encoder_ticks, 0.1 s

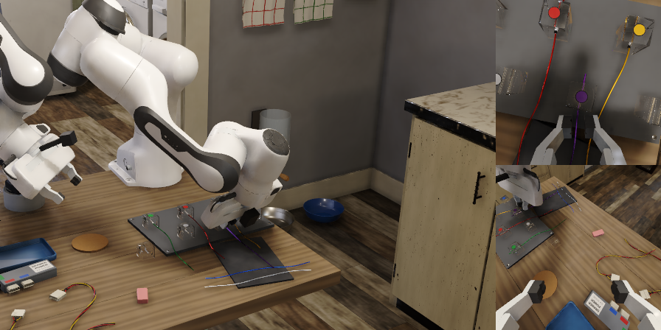R joints -16 -30 76 156 164 15 50, 345 -66 1072, 61 47 -64, 62 -79 1, 80. L joints 79 62 -69 132 62 80 -33, 441 306 919, -48 -3 -88, -8 100 0, 14. Camera 1770 -832 1823, -68 61 -40, 65 76 4
1867,1710,2916,3828,3912,2222,2615,80,2952,2759,1261,3551,2757,2961,1667,14

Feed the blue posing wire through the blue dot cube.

1867,1710,2915,3828,3912,2222,2615,80,2947,2755,1248,3540,2751,2982,1682,14
